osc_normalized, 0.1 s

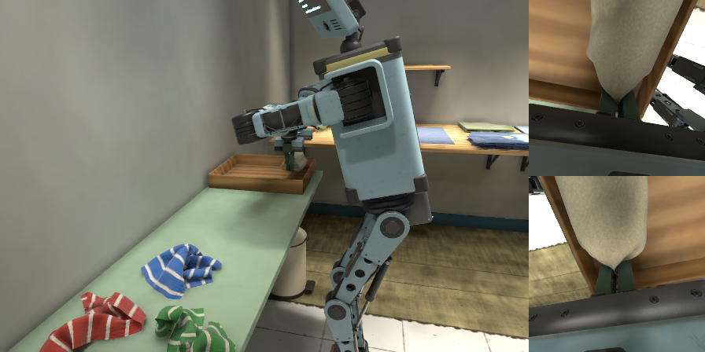R 284 -297 88, 1 6 -100, 100 0 1, 4. L 287 -114 88, 0 -5 -100, -100 0 0, 5. Base. Camera -32 1307 548, 27 -91 -32, -96 -28 -3

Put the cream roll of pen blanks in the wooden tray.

[-0.014, 0.002, -0.045, 0.000, 0.000, 0.000, 1.00, -0.014, 0.001, -0.053, 0.000, 0.000, 0.000, 1.00, 0.000, 0.000, 0.000]
